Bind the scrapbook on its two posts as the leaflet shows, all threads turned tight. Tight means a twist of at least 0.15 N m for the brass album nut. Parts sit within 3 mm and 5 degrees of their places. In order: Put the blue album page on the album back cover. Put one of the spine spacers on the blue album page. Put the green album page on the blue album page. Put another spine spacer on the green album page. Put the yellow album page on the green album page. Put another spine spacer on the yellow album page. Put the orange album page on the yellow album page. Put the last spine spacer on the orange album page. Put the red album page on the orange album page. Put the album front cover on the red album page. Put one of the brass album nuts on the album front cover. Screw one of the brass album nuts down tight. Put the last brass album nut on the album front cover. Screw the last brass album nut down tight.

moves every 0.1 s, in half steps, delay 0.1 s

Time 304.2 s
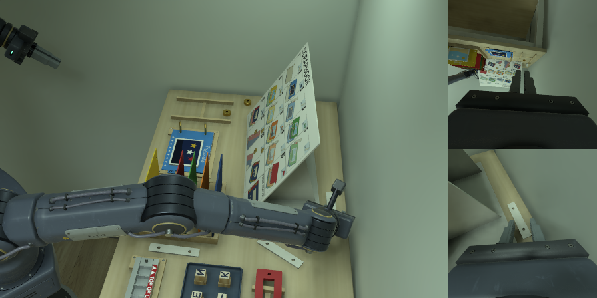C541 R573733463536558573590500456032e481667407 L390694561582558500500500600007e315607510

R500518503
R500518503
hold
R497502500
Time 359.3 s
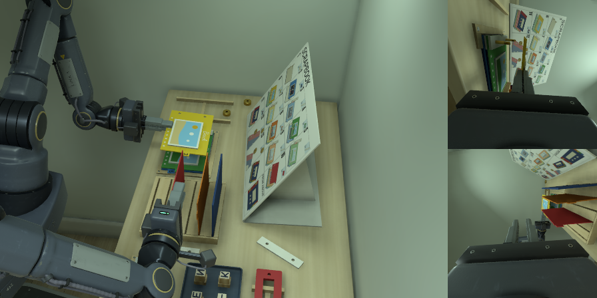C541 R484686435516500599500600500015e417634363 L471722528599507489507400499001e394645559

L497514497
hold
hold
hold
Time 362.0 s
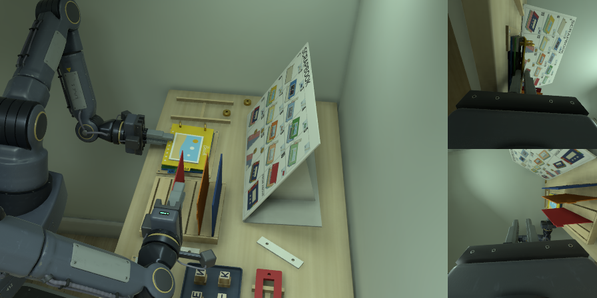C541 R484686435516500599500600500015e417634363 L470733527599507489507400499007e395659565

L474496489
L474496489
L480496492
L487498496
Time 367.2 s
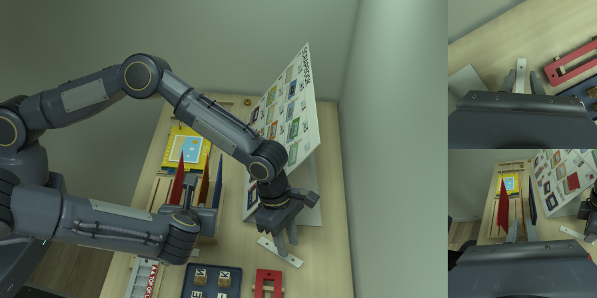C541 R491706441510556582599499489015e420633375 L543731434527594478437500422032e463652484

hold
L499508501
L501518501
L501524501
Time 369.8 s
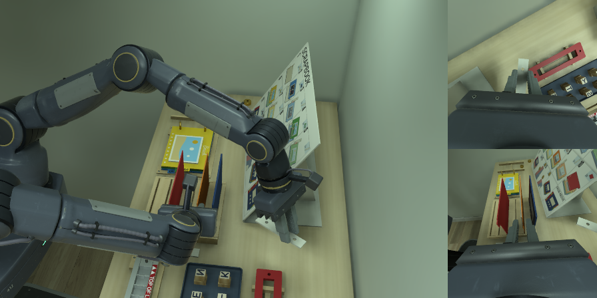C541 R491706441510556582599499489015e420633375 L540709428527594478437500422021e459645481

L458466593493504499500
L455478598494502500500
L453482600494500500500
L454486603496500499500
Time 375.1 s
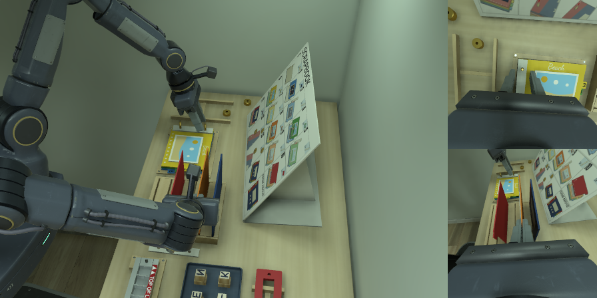C541 R492707450510556582599499489002e422633380 L490728540534594496490499400031e414620530

R497402500501500501500 L495452456470498493500
R496400499506506508500 L495456451467498493500
R494418497512512517500 L494460449466496492500
R493444499516518524500 L494460452466496492500
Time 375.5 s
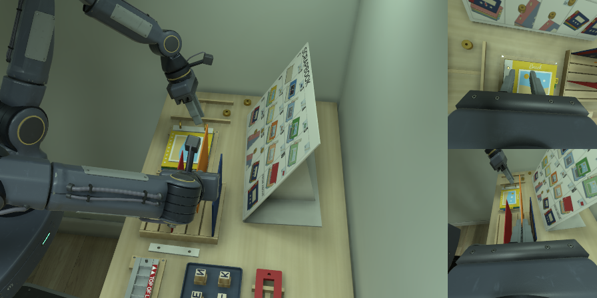C541 R491688450510555583599501488002e416626381 L489718532538590479492480402031e407617529

R493466499516520527500 L492460453466496495500
R493480499517518528500 L489460453465494496500
R494486497519518529500 L488460455465494496500
R493488496519518529500 L487460456465494496500
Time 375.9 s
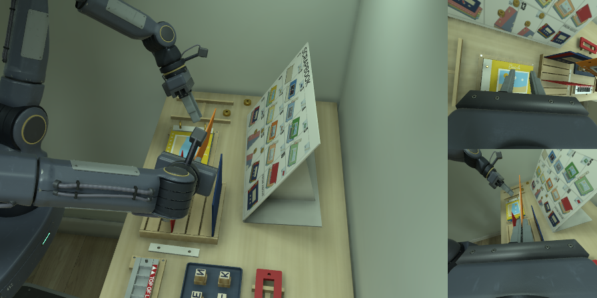C541 R490680450511548587595522476002e413624379 L488710522543580459494457410031e403615528

R493488496517518528500 L487460459465492496500
R491490497517516528500 L485460461465492496500
R493492499519516529500 L484462462466492498500
R494496497520514531500 L484462462466492498500
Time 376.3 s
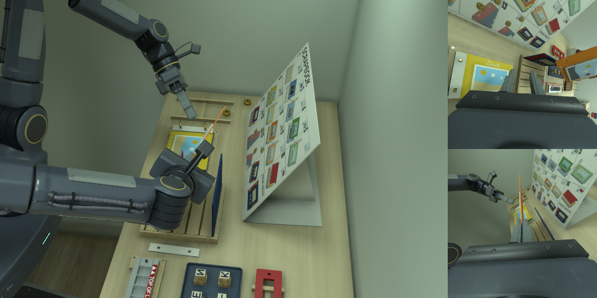C541 R489678449513539591584544469002e412624377 L486702514548567443497436423031e400614527

R493498496519514529500 L484464462466492498500
R493500496517512531500 L482466464466490498500
R493500496519512532500 L481466465465490499500
R494502497520512531500 L481468465466490498500
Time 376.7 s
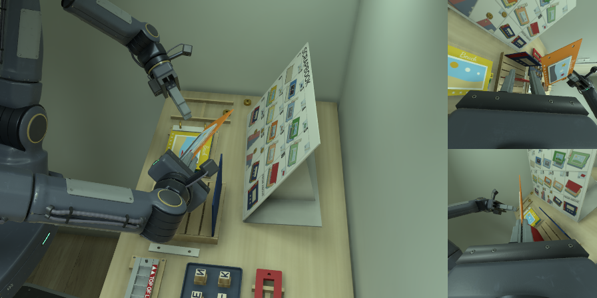C541 R489678449515529594568566468002e412625374 L483695506553550431501419442031e398612525

R493504499520510531500 L481470465466490498500
R493506496517510531500 L484472465467490499500
R493508496519508532500 L484476465466490498500
R493508496520508531500e510512496 L485480463467490496500
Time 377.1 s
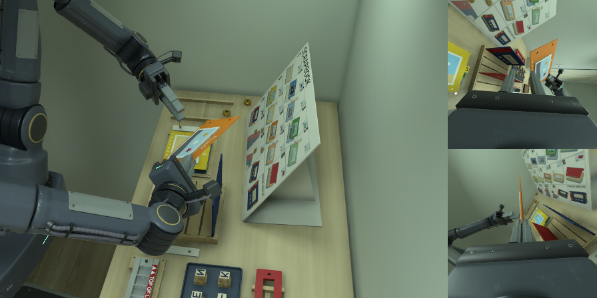C541 R488679449517520596548584474002e414626372 L479689499559532426504407463031e397611523

R493512496520506531500 L487486462467490496500
R491514497519506532500 L489490462469488495500
R493514496519506532500 L492494462472488495500e505520535
R493514496520504531500 L494496466477490495500
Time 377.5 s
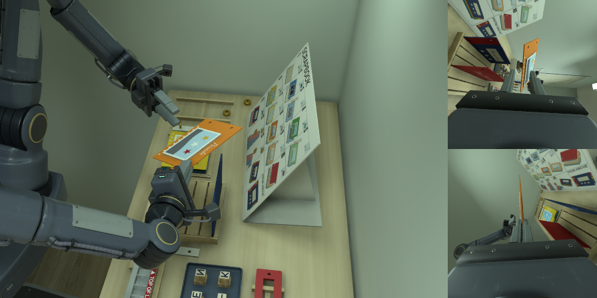C541 R487682448518511598526595485002e416629370 L477686491566512425503401486031e398613526

R493516496519504529500 L495498476483494495500
R494516497516504524500 L502500477490498496500
R494510497512502517500 L511500477496500499500
R496504499507500510500 L519498471
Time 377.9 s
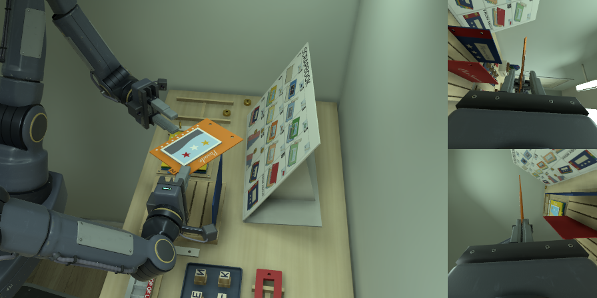C541 R486685447520502598505600497002e419633368 L477686486569500428500400500031e399617533

L526498467
L526498470
L522498474
L512498484
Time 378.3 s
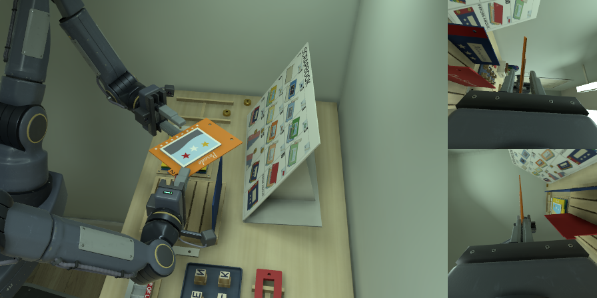C541 R486686447520500598500600500002e419634368 L483686480569500428500400500031e403620535

L503498491
hold
hold
L499498499500500500469
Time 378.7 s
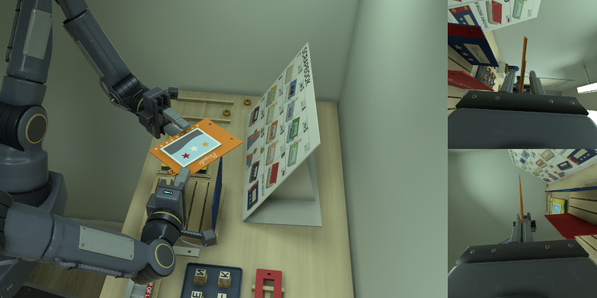C541 R486686447520500598500600500002e419634368 L485686478569500428500400500031e404621536

hold
hold
hold
hold
hold
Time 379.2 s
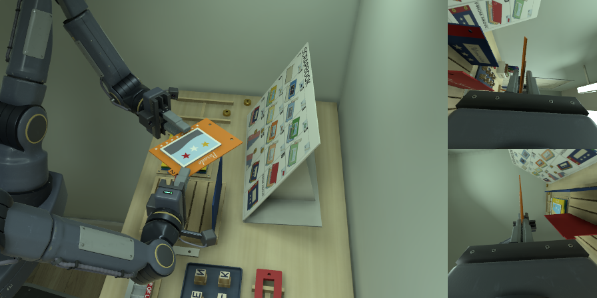C541 R486686447520500598500600500002e419634368 L485686478569500428500400500008e404621536

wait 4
R499500499500500500514
hold
hold
R497498497
hold
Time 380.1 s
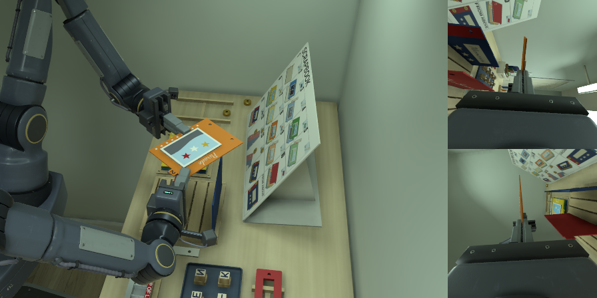C541 R486686447520500598500600500002e419634368 L485686478569500428500400500001e404621536

hold
R494498492 L497498500
R493498479
R489498462 L494502509500496500500
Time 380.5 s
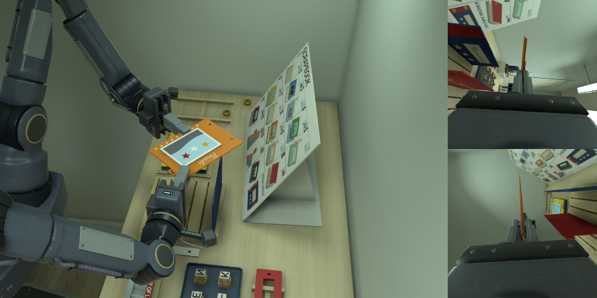C541 R486686447520500598500600500016e419634367 L485686478569500428500400500001e404621536

R488498452 L492508523500490500500
R487498454 L485518544501482501500
R489500462 L480526564501474501500
R493498476 L477530578503466503500
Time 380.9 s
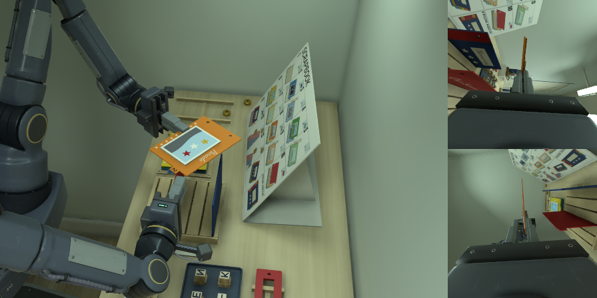C541 R484686438521500598500600500016e417633363 L483688483574501433501400500001e403620536

R496500487 L475534587501464504500
L473536588501464504500e481514520
R497498500 L475538590501464501500
L472538592501462501500
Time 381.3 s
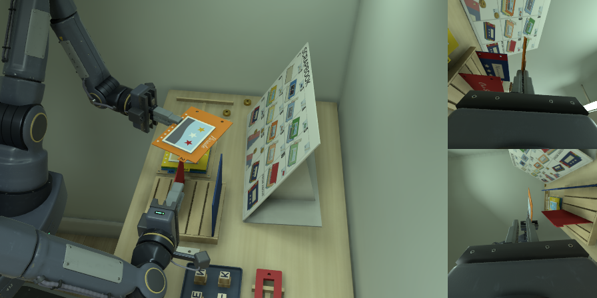C541 R483686435521500598500600500016e416633361 L479695500588504453503400499001e399621538

L472538592501462504500
L473548582501466504500
L476566574501470501500
L481580557501476501500e491588575
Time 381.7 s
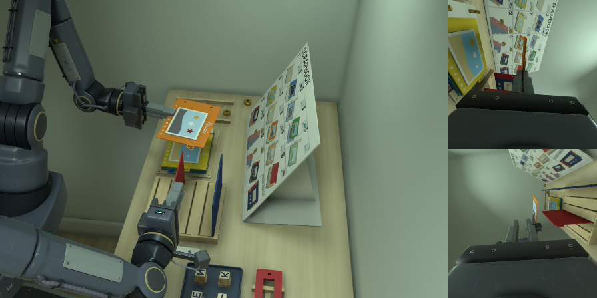C541 R483686435520500598500600500016e416633362 L473704519597506478506400499001e396626544

L488584536501486501500
L493572513
L497556500
L499530496
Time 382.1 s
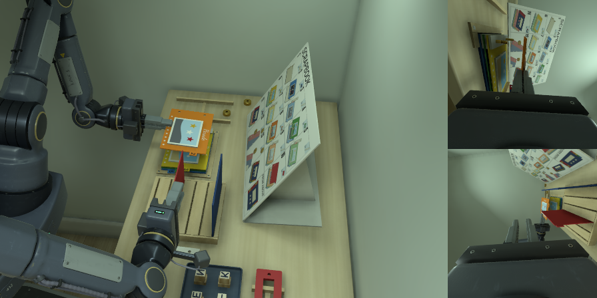C541 R483686435520500598500600500016e416633362 L470721528599507489507400499001e395645559

L497512497
L497500500
hold
hold
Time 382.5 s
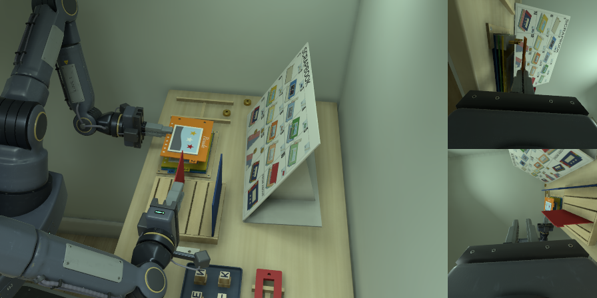C541 R483686435520500598500600500016e416633362 L470726527599507489507400499001e396651561

hold
L499500499
L500504497
L500508497
L499508499
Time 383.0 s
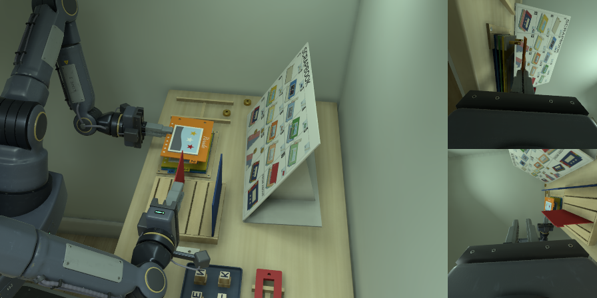C541 R483686435520500598500600500016e416633362 L471726527599507489507400499001e396651561

L499508499
L499508499500498500500
L499508499
L496508499
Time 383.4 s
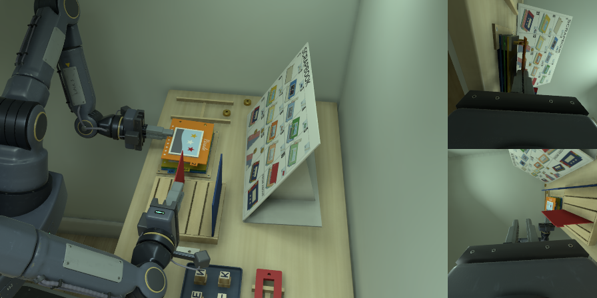C541 R483686435520500598500600500016e416633362 L471728527599507490507400499001e396654562

L497510500
L497510500
L499506499
hold
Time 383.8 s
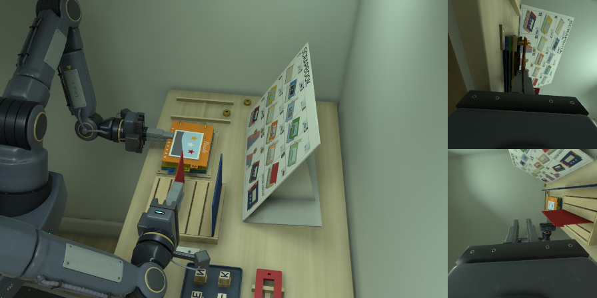C541 R483686435520500598500600500016e416633362 L471731528599507490507400499001e397656564

hold
hold
L497498500500500500510
L497498500500500500507
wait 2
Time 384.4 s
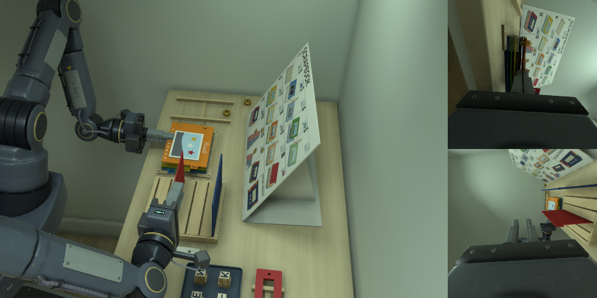C541 R483686435520500598500600500016e416633362 L471731528599507490507400499001e397657564

hold
hold
L493498496
L484496493
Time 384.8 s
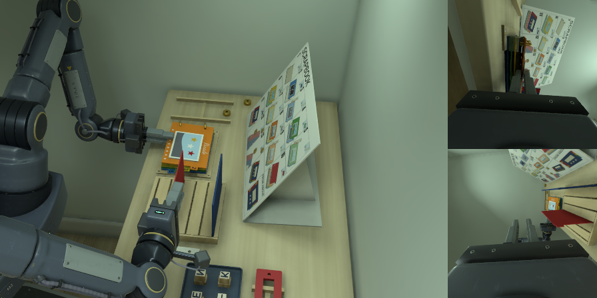C541 R483686435520500598500600500016e416633362 L471731528599507490507400499007e397657564

L479496490
L474494489
L474496489
L476496490
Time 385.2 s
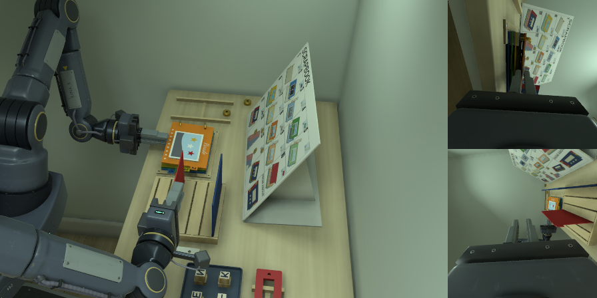C541 R483686435520500598500600500016e416633362 L466731526599507490507400499007e395657564

L484498493
L491498494
L497498497
hold
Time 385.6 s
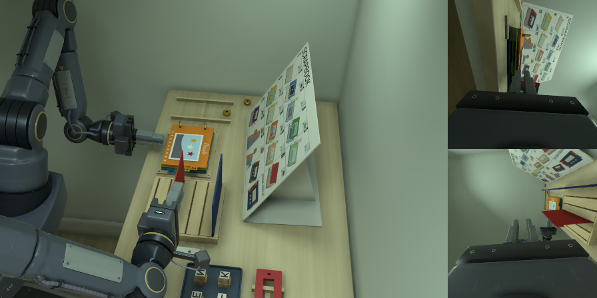C541 R483686435520500598500600500016e416633362 L464731525599507490507400499007e394657564

hold
Le510498498
Le537492491
Le562486485
Le572488480
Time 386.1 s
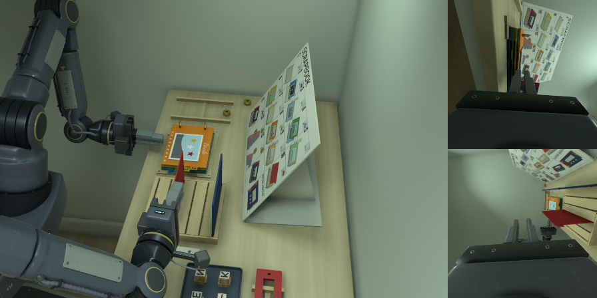C541 R483686435520500598500600500016e416633362 L464731525599507490507400499007e397656563

Le569490478
Le569494475
Le567498473
Le569500472
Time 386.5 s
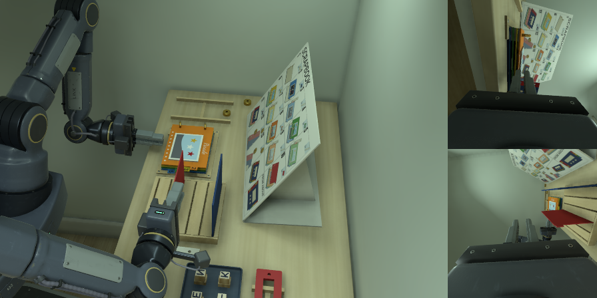C541 R483686435521500598500600500016e416633362 L464731525599507490507400499007e411654559

L497498500500500500523e566502469
L497484500e542484471
L497460497
L498436490503504503500
